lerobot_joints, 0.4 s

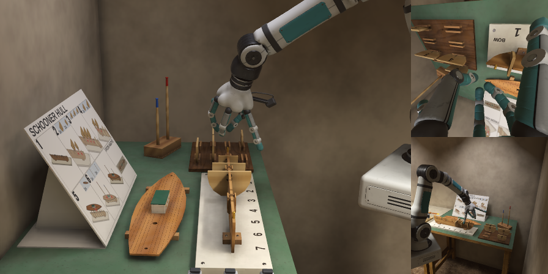R joints -25 10 114 -26 40 -32, 576 166 161, 40 -12 -91, 27 96 -1, 19, tips 0 -18 146, 113 -37 129, 10 14 147, -10 14 146, -112 -36 130. Torso joints 574. Base. Camera -173 1214 517, 59 -76 -28, -79 -62 1
{"j1.pos": -25.3, "j2.pos": 10.0, "j3.pos": 113.8, "j4.pos": -26.0, "j5.pos": 40.1, "j6.pos": -31.6, "grip.pos": 12, "thumb_x.pos": 0.0, "thumb_y.pos": -17.6, "thumb_z.pos": 146.2, "index_x.pos": 112.5, "index_y.pos": -36.7, "index_z.pos": 129.3, "middle_x.pos": 10.2, "middle_y.pos": 13.8, "middle_z.pos": 146.5, "ring_x.pos": -10.4, "ring_y.pos": 14.0, "ring_z.pos": 146.4, "little_x.pos": -111.6, "little_y.pos": -35.9, "little_z.pos": 130.5, "t1.pos": 573.9, "forward.pos": 0.0, "left.pos": 0.0, "turn_left.pos": 0.0}

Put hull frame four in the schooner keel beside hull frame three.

{"j1.pos": -21.9, "j2.pos": 17.2, "j3.pos": 104.4, "j4.pos": -29.8, "j5.pos": 47.1, "j6.pos": -16.5, "grip.pos": 12, "thumb_x.pos": 0.0, "thumb_y.pos": -18.3, "thumb_z.pos": 146.3, "index_x.pos": 112.8, "index_y.pos": -36.4, "index_z.pos": 129.5, "middle_x.pos": 10.9, "middle_y.pos": 14.5, "middle_z.pos": 147.1, "ring_x.pos": -10.6, "ring_y.pos": 14.6, "ring_z.pos": 146.6, "little_x.pos": -113.3, "little_y.pos": -36.7, "little_z.pos": 128.8, "t1.pos": 573.9, "forward.pos": 0.0, "left.pos": 0.0, "turn_left.pos": 0.0}
